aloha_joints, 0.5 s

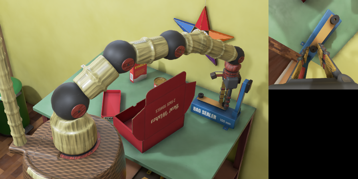R joints 42 62 26 35 1 57 30, 622 -531 113, 0 2 -100, 96 29 0, 35. Torso joints 456. Base. Camera -898 -463 1425, 74 19 -64, 24 -97 -1
[0.736, 1.090, 0.453, 0.608, 0.012, 0.997, 0.531, 0.26, 0.456, 0.000, 0.000, 0.000]

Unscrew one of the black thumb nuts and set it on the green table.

[0.736, 1.093, 0.439, 0.625, 0.009, 0.991, 1.685, 0.26, 0.456, 0.000, 0.000, 0.000]
